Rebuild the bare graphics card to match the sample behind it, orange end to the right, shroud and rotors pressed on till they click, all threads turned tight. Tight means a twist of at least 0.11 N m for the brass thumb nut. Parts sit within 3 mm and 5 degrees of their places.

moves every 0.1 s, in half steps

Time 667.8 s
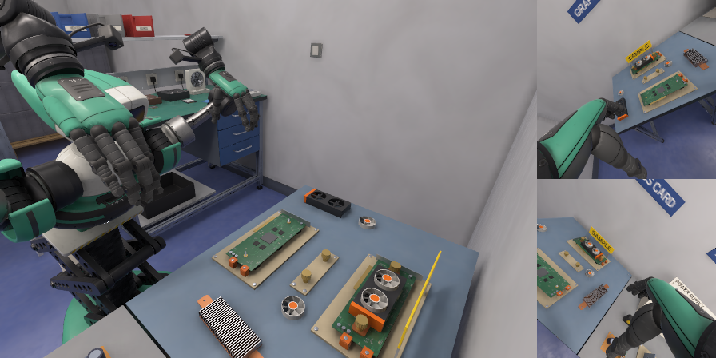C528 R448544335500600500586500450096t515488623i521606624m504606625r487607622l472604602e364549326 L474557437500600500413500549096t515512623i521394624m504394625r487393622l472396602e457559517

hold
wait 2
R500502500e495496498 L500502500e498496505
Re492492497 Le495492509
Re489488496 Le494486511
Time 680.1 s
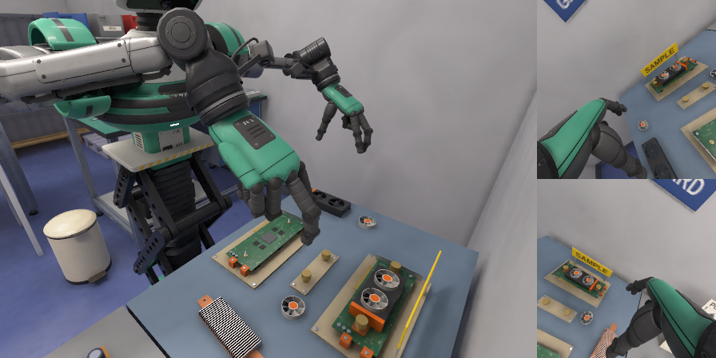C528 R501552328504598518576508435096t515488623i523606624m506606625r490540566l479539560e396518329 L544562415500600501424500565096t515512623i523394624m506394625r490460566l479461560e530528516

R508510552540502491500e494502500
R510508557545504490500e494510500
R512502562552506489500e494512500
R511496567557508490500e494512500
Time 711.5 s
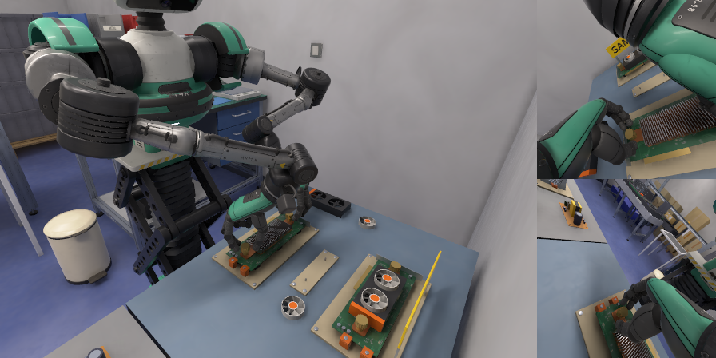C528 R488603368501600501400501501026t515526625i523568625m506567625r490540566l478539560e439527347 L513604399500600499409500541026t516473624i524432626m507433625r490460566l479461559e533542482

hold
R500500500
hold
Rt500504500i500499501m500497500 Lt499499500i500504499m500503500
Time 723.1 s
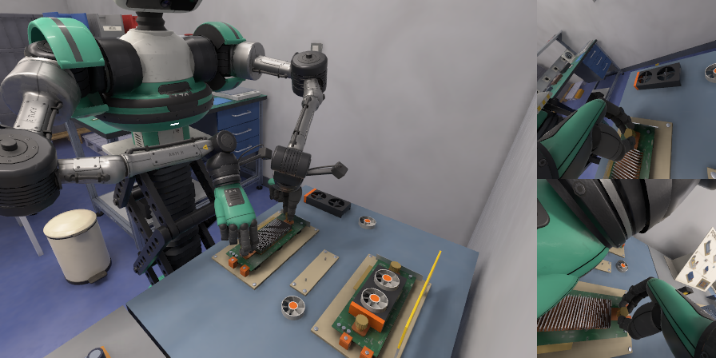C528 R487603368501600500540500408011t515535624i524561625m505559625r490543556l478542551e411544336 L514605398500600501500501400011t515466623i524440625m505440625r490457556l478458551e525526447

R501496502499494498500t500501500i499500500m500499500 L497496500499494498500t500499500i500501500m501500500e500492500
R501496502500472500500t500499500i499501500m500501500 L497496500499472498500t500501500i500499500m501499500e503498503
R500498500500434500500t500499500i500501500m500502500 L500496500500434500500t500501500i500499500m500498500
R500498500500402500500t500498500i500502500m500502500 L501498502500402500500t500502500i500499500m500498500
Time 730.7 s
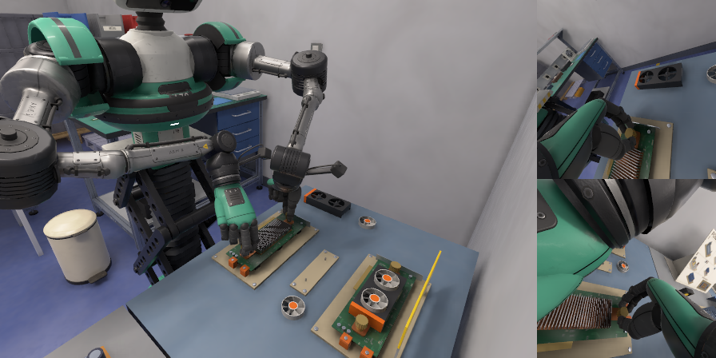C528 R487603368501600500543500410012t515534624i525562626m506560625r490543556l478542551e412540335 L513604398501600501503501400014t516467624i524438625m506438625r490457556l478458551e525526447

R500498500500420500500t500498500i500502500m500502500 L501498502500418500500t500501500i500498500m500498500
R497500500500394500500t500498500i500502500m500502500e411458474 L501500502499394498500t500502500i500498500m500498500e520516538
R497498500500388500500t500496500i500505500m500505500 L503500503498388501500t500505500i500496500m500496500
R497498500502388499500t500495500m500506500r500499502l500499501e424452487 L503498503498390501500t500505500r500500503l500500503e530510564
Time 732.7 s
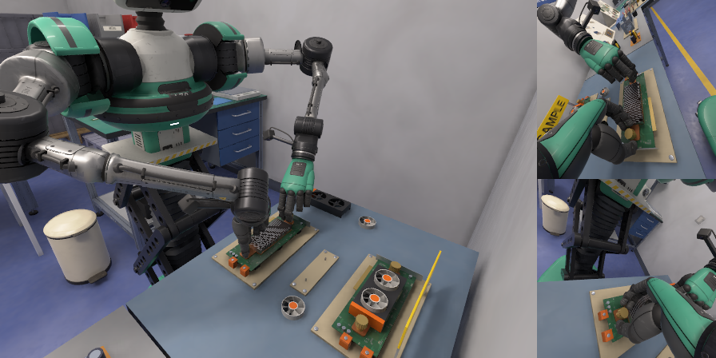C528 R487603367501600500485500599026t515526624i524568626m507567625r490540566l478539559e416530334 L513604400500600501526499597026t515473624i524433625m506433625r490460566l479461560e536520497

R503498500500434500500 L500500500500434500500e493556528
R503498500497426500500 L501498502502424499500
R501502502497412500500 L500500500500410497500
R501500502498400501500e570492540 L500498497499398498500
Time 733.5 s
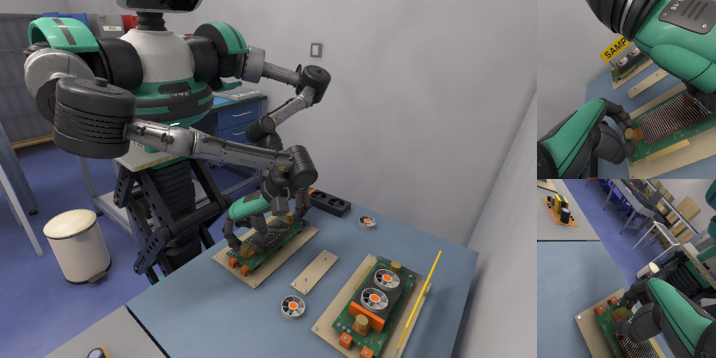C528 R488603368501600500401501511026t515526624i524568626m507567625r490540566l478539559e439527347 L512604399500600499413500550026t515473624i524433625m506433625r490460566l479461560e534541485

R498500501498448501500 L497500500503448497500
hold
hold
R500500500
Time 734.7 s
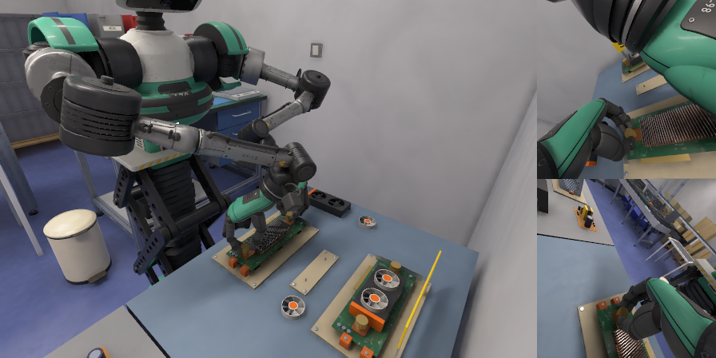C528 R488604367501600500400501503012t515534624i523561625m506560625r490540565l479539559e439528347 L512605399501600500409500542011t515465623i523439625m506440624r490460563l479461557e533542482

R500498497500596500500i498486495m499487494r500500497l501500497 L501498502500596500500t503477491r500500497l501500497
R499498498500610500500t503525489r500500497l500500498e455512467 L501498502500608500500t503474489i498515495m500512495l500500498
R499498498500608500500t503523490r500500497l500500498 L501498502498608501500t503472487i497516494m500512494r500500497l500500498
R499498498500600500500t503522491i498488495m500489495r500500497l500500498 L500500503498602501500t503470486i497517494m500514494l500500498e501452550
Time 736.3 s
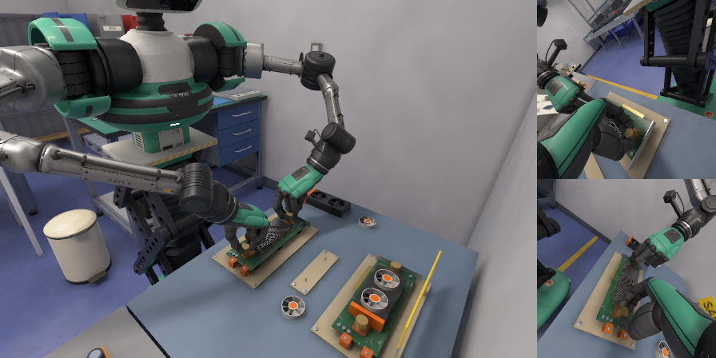C528 R487603367501600500577500564011t515535623i524561625m506560624r490543556l478542551e396522329 L514605399500600501596500529011t515466624i524439625m506440625r490457556l478458551e536529480

R495498504500566500500t503519493i498488496m500490496e479494500 L500498500500566500500t501491497i499507498m500504498
R497498505500566500500e472526501 L500498500500568500500
R497498505500568500500 L500498500500568500500i498507498
R497500505500570500500t504518493m500491496 L498498501500570500500m500505498e484494439
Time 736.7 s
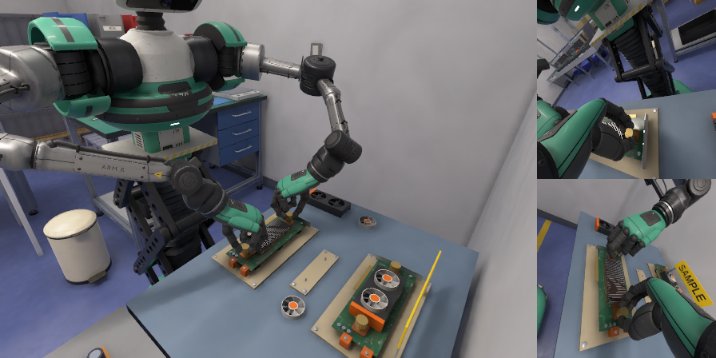C528 R487603367501600500598499522010t514535623i525560625m506560625r490543556l478542551e391525329 L514605399500600500598500481012t515466624i524439625m506439625r490457556l478458551e534530468

R498500504498582501500t504516494i497489496 L498500501500582497500
R498498504498596501500t503515494i497490496m500492496 L500498500500594497500t501489496
R500498506497606500500 L499498498502604499500e469490429
R501498504499608498500 L499500498500608500500i499508497
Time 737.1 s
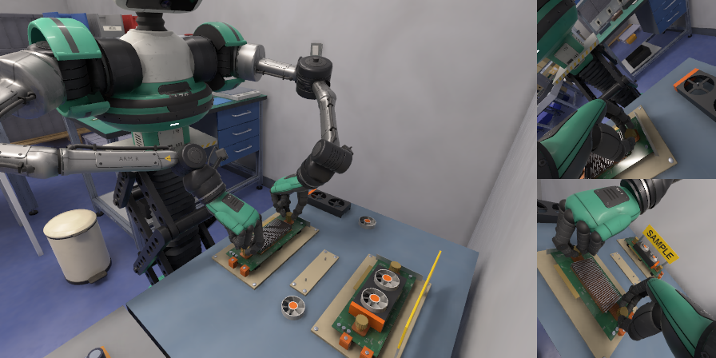C528 R487604367501600500591500459011t515535623i524561625m506560624r490543556l478542551e395534330 L514605399500600501567500426012t515466623i523439625m506440625r490457556l478458551e529529454

R501498504500610500500t503517494i497488496m499491496e591542521 L497498500500610500500t501487496m500505498e475480450
R501496504498608501500t503520493m499490496 L498498501500608500500t501485495i498510496m500507497
R501496504497576503500t503521492i497487495 L498498501502576499500t502481493i498511496m500508496
R500496503498534501500 Lt502479492i498512496m500509496
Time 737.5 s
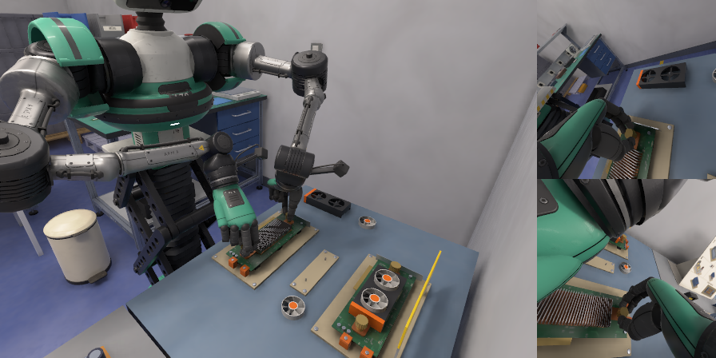C528 R487604368501600500543500410010t515535623i523561625m505559624r490543556l478542551e411542335 L513605399500600501503501400011t515466623i524440625m506440625r490457556l478458551e525526447

Rt503519493m501491496 Lt503478492
Rt503518493i498488496m501492496 L500498500500500500500t502481493i498511496m500508497
Rt503517494i498489496 Lt503480493
Rt502516494m500493497 Lt502486496i498509497m500506498
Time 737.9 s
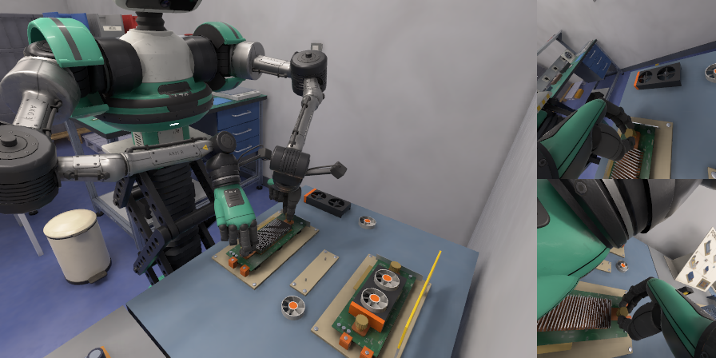C528 R487604368501600500540500409011t515534623i524561625m506559625r490543556l478542551e412543336 L513605398501600501500501400011t515466624i524440625m506440625r490457556l478458551e525526447

Rt501510497i498491497m500496498 Lt502490497i498507498m500504498
Rt501508497i499493497m500497498 Lt501491497i498506498
R501496502 Lt501492498m500503499
R503494503t501509497i498492497m500496498 Lt501493498i499506498
Rt501513496i498491497m500494498 Lt502491498
Rt502520493i498487496m500491496
Rt503524490i498485494m500488494
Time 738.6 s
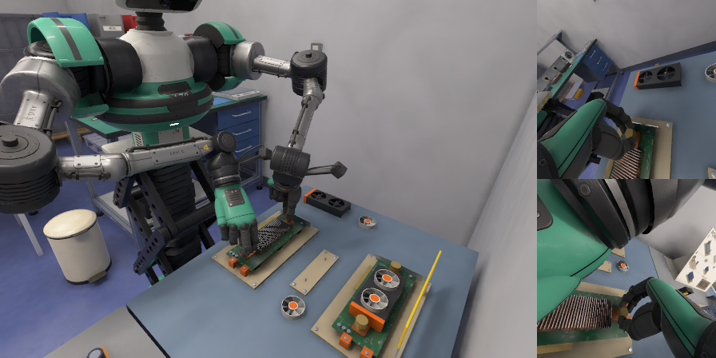C528 R487603368501600500540500409011t514535623i524560625m506560625r490543556l478542551e412543336 L513605398501600501501501400012t515466624i524439625m506439625r490457556l478458551e525526447

Rt504525489i497484494 Lt501493498
Rt502516495i498491497m500492497 L500498500500498500500t501496499i499504499m500502499
R500492503500496500500t500503500i499499500m500499500 L500498500500494500500t500499500i500501500m500501500
R500492503500476500500t500499500i500501500m500501500 L501498502500476500500t500501500i500499500m500499500
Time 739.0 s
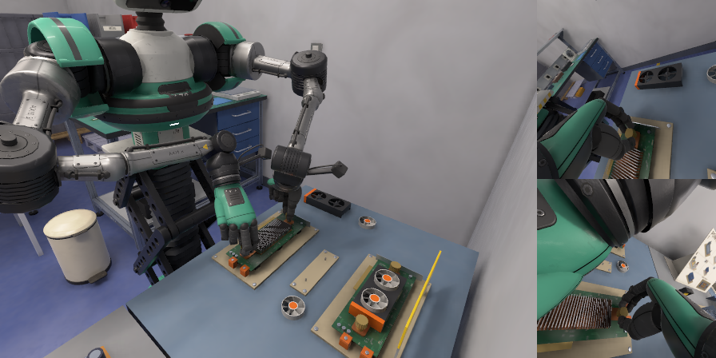C528 R487603368501600500543500409012t514534624i524562625m506561626r490543556l478542551e412543336 L513604398501600501504501400013t515467624i524438626m506438626r490457556l478458551e525526447

R501494502500438500500t500498500i500501500m500501500e449468478 L501498502499438498500t500502500i500499500m500499500e510506515
R500498500500404500500t500498499i500501499m500501499 L501498502499406498500t500502500i500498500m500498500
R497500500500390500500t500498500i500503500m500502499e408452474 L501498502500390500500t501502500i500497500m500497500
R496500498502388499500t500497500i500504500m500503499 L503500503500388503500t500505500i500495500m500495500r500502502l500501502
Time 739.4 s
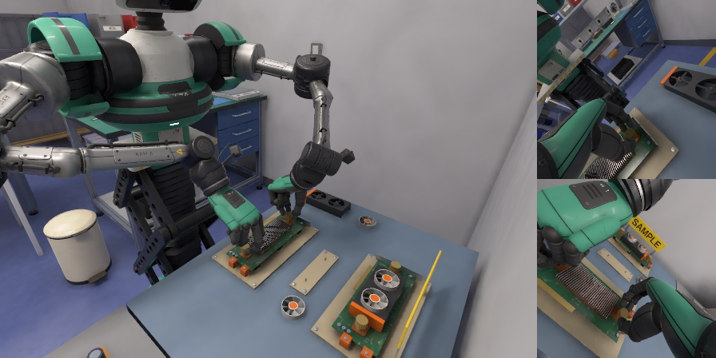C528 R487603368500600499589500454018t514531623i524564625m506564625r490543556l478542551e399535331 L514604399501600501564500423019t515469624i524436626m506435626r490457556l478458551e528528452

R496500498503390500500 L503500503498390501500m500497500r500501503l500501503e531508569
R497500497502396499500e464444492 L503498503498398501500t500503500r500502507l501502506
R499498498502412499500t501498500m500501500r500499502l500499501 L500498503500412500500l500500504
R500498497502428499500i499501500r500498506l501498505 L500500503498426501500l500500502
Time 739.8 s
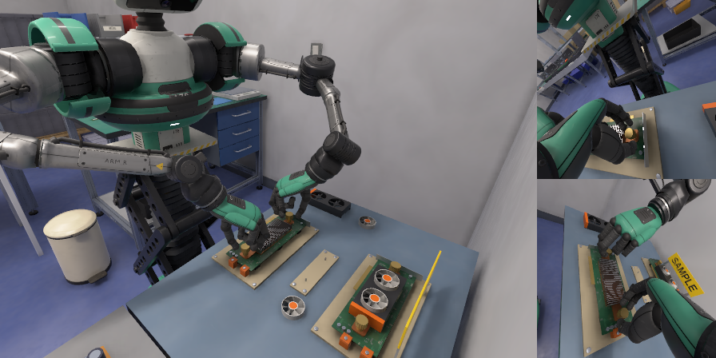C528 R487602368500600499598500521023t515529624i524566625m506566624r490543557l478541552e391525329 L514605399501600501598499480026t515473624i524432626m506433626r490460562l478460556e533530466

R500500497503434500500t501498501m500501501r500499504l500499504 L498498501498434501500r500500502l500500502e515496559
R500500494503436500500m500501501r500498506l500500504 L500498503498436501500r500500502
R502500496502436499500r500499505l500499504 L500498503500436500500r500500502
R500502500500434500500t500499500r500498503e513542502 L500500503500436500500r500500502l500500501
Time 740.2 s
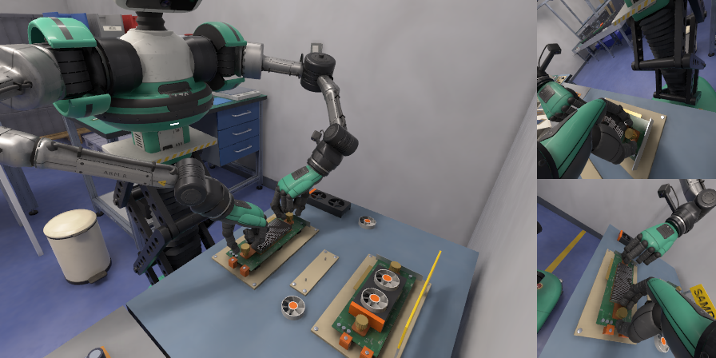C528 R487603367501600499579500561025t515527625i523567625m506567625r490540564l478539558e394521329 L514604399501600501597499526026t515473624i524432626m506433626r490460565l478460558e536529478

R500500500500426500500r500500502l501499503 L498500501500428500500
R499500498501410502500 L498500501499410498500l501500501e504476574
R502498499502402499500 L500500503499402498500l501501501
R503500503502412499500 L500498503497414500500e500458551
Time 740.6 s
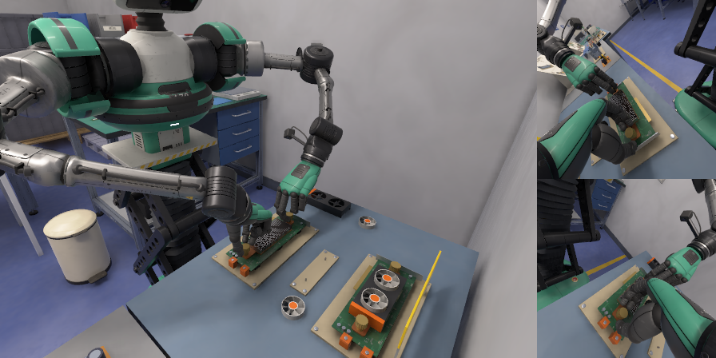C528 R487603367502600500529500596026t515526624i523567625m506567625r490540566l479539560e403530330 L514605400501600501563498577026t515473624i524432626m506433626r490460566l479461559e536525492

R503500500500426500500 L497498503498428501500
R502500499498434501500 L496498501500436500500
R500500500498436501500e560500519 L496500501500438500500e499500520
R500500500498436501500 L497500500500436500500e495534531
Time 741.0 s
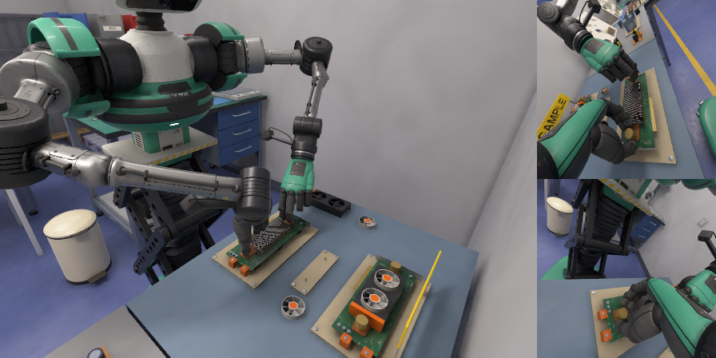C528 R487603367501600500482500598026t515526624i523567625m506567625r490540566l479539560e415532334 L513604400500600501523499597026t515473624i524432626m506433626r490460566l479461559e536520496

R503500500498436501500 L498500501500434500500e492556531
R501500502500432500500 L501500502499428498500
R501500502500418500500e565490531 L500500500499416498500
R500500500500404500500 L500498497499402498500
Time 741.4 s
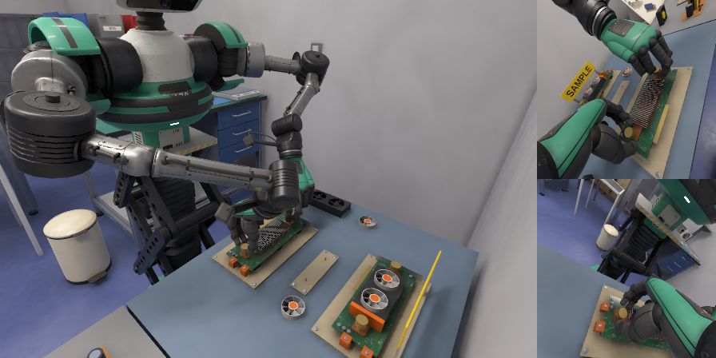C528 R488603367501600501434500575026t515526624i523567625m506567625r490540566l479539560e427531339 L512604400500600500470500595026t515473624i524432626m506433626r490460566l479461559e535530500

R502498499497394500500e567482540 L500498497500392497500
R501498502497390500500 L500498497502388499500
R501498502497388500500e547478533 L497500497502388499500
R500502503498398501500 L499500498502396499500
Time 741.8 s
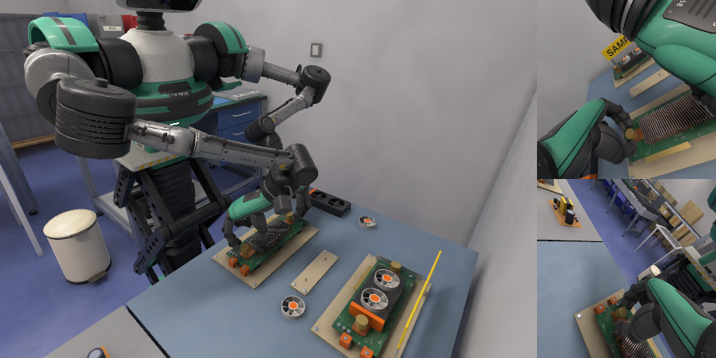C528 R488603368501600500400501508026t515526624i523567625m506567625r490540566l479539560e438528346 L513604399500600499412500547026t515473624i524432626m506433626r490460566l479461559e534539486

R500500500498436501500 L497500500503434497500
hold
R500498500499496498500
hold
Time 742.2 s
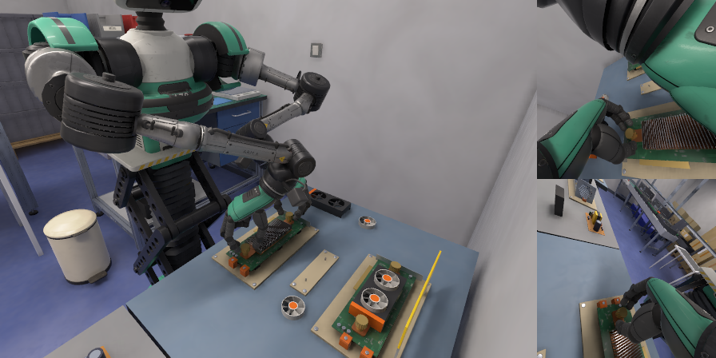C528 R488603368501600500401501488026t515526624i523567625m506567625r490540566l479539560e440526348 L512604399501600500404501529026t515473624i524432626m506433626r490460566l479461559e532544478

hold
L500500500500500500500
hold
R499502498
R499504498
hold
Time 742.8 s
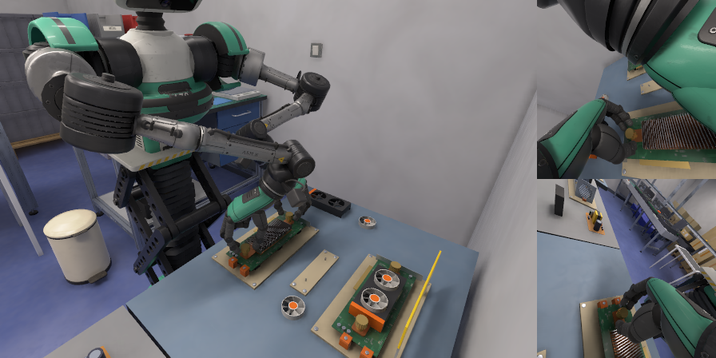C528 R488603367501600500401501488026t515526624i523567625m506567625r490540566l479539560e440526348 L512604399501600500404501529026t515473624i524432626m506433626r490460566l479461559e532544478

hold
Rt500501500i500501500m500499500 Li499503500m500501500
R498500501500504500500t500505500i500496500m500495500 L500500500500504500500t500495500i499507500m500506500
R498500501500508500500m500495500 L500500500500508500500
R500500500500510500500t500505500m500495500 L500500500500510500500t500495500i500505499m500505499
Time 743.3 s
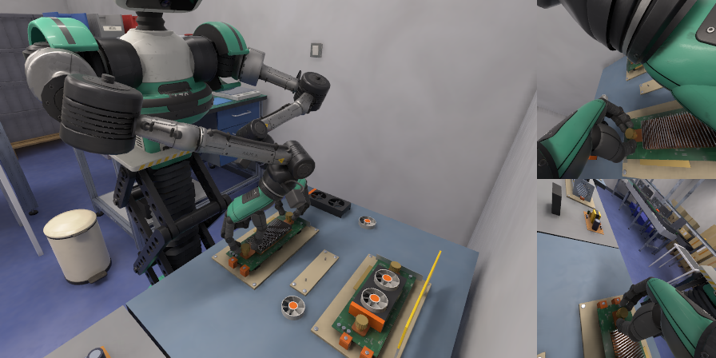C528 R488603368501600500400501491019t515530624i523564625m506563626r490540566l479539560e440527348 L512604399501600500405500531017t515470624i523437626m506438626r490460566l479461559e532543479

R500500500500510500500t500504500i500496500m500497500 L498500501500510500500t501500500m500501499
R500500500500510500500t500504499i500499500m500497499 L498500501500510500500t501493498i499506498m500504498r500500499l500500499e505490509
R500500500500516500500t501514495i499494498m500492496r500500498l500500498 L498500501500516500500t502484495i498510497m500508497r500500497l500500498e505486512
R500500500500550500500t502519493i499491497m499490495r500500497l501500497e491504492 L500500500500548500500t503476490i498515495m499512495l501500497
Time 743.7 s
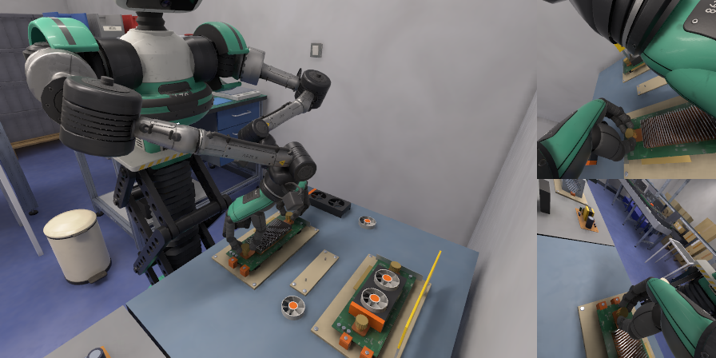C528 R488604367501600500400501499013t515534624i523562625m506561625r490540565l479539559e439528347 L513605399501600501408500539012t515467624i523439626m506440625r490460565l479461558e533542481

R499498498500586500500t502517494i499492497 L500500500500586500500t502476490r500500497
R499498498500606500500t502517494i499491497m499490496r500500497l501501497 L500498503500606500500t502479492r500500497l501499497e510452590
R497498497500608500500t502520493i498490497m500489496r500500497 L500498503498610501500i497512496r500500497
R497498497502604499500t503523491i498489496m500489495l500500498e436508460 L500500503500604503500t501481493m501509496r500500497l500500498
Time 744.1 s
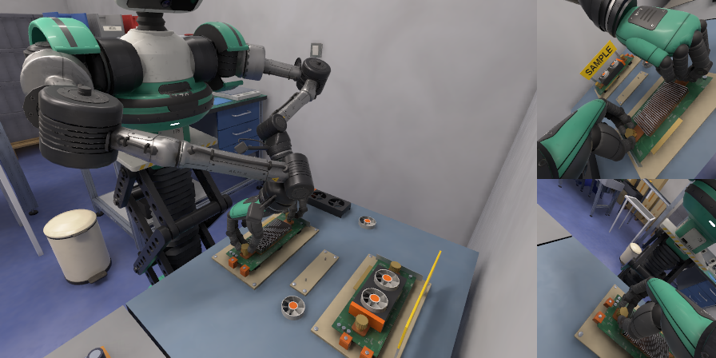C528 R488604367501600499421501562011t515535624i524561625m506559625r490540561l479540555e432530342 L513605399501600501452500588010t516465623i524440625m505441624r491460561l479460555e535533496

R496498498502598499500t503524490i498488496r500500497l500500498 L500500503500598503500t501484494i498511496m501507497r500500497l500500498e502452533
R496498498500588500500t503521491i498490496l500500498 L498500501498586501500t500487496i498510497m501506498l500500498
R496498498500576500500t503519493i498491497m500490496r500501497l500501498 L498500501498576501500t500489497i498509497r499499498l500499498e505456488
R497498500500570500500t503517494i498492497m500491496l500501498 L500498503498570501500t500490497m500505498
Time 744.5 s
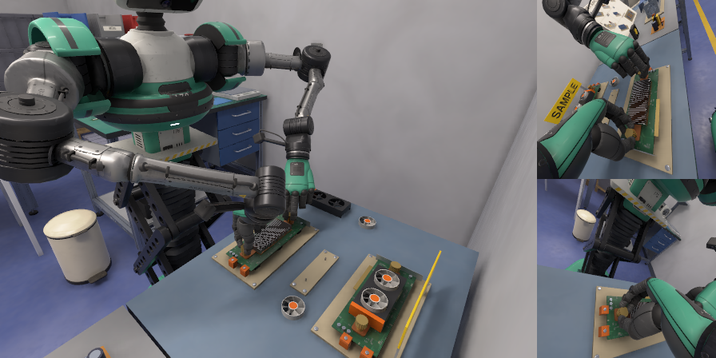C528 R488603367501600499472501596010t515535624i524561625m506560625r490540558l479540553e419531335 L513605399501600500513499599011t515466624i524440626m506440625r490460558l479460552e535524499

R497498500502568499500t502515495i498493498m500492497e438492478 L501500502501568502500t500492497i499507497m500505498l500499499
R496498501502570499500t502513496m500493497r500501499l500501499 L501500502501568502500t500494498i499507498m500504498r500499499l500499499
R496498501500570500500l500501499 L501498502500570500500t500493498e503512470
R496498501500576500500t502512496i499493498m500494497r499501499 L501498502500576500500t501489497i498509498m500506498r500498499
